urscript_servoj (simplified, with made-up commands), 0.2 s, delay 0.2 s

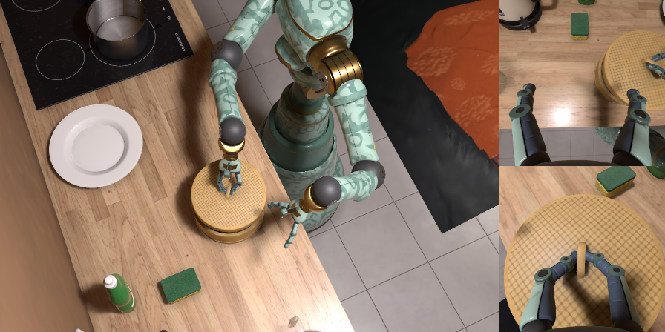R joints 73 -23 -71 60 49 -64 106, 397 295 137, 31 56 -77, 88 -48 1, 2, tips 0 -7 96, 0 5 97. L joints 2 57 46 110 -111 99 -98, 332 452 212, 63 -4 -78, -6 -100 0, 83, tips 0 54 94, 0 -54 94. Torso joints 447. Camera 595 822 1587, -17 -36 -92, -92 40 2
right: servoj([1.2721, -0.4008, -1.2357, 1.0464, 0.8557, -1.1229, 1.8558])
right: rq_move(250)
right: set_thumb([0.000, -0.007, 0.096])
right: set_index([0.000, 0.005, 0.097])
left: servoj([0.0308, 0.9912, 0.8114, 1.9122, -1.9407, 1.7336, -1.7067])
left: rq_move(0)
left: set_thumb([0.000, 0.054, 0.094])
left: set_index([0.000, -0.054, 0.094])
set_torso([0.447])

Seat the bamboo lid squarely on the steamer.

right: servoj([1.3909, -0.4019, -1.3807, 0.9928, 1.0247, -1.0228, 1.9074])
right: rq_move(254)
right: set_thumb([0.000, -0.001, 0.093])
right: set_index([0.000, -0.005, 0.092])
left: servoj([0.0324, 0.9930, 0.8115, 1.9117, -1.9390, 1.7349, -1.7055])
left: set_thumb([0.000, 0.055, 0.094])
set_torso([0.446])
